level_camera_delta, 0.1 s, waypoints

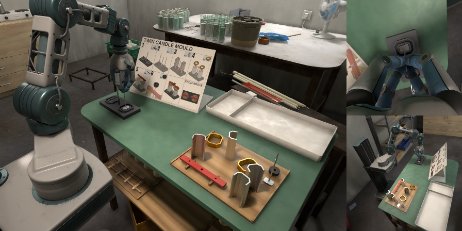R -218 475 934, -1 100 -5, -97 0 24, 0, tips 0 -7 157, 11 0 158, 0 10 157, -6 0 157. Base. Camera 602, 0 55 83, 100 0 0

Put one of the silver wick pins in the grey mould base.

R500484500500500500501t500510495i485501492m501488494r513500492 B500500500
